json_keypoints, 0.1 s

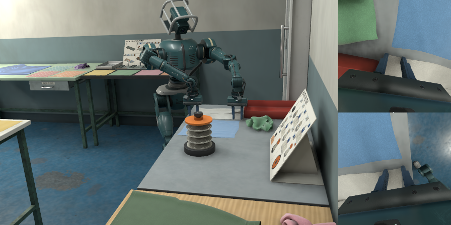R 503 -59 14, 0 0 -100, -49 -87 0, 35. L 642 164 14, 1 0 -100, -50 -87 0, 34. Base. Camera 2476 -671 712, -93 22 -31, 25 97 -6
{"right": {"points": [502.7, -59.7, 133.5, 516.3, -35.3, 13.7, 489.4, -82.9, 13.4]}, "left": {"points": [641.2, 164.5, 133.6, 628.5, 140.5, 13.6, 655.6, 187.4, 13.6]}, "base": [0.0, 0.0, 0.000]}

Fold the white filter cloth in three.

{"right": {"points": [503.7, -59.5, 130.5, 515.9, -36.1, 10.5, 490.0, -82.1, 10.5]}, "left": {"points": [641.5, 165.0, 129.3, 628.7, 141.2, 9.3, 655.8, 188.1, 9.3]}, "base": [0.0, -0.1, 0.000]}
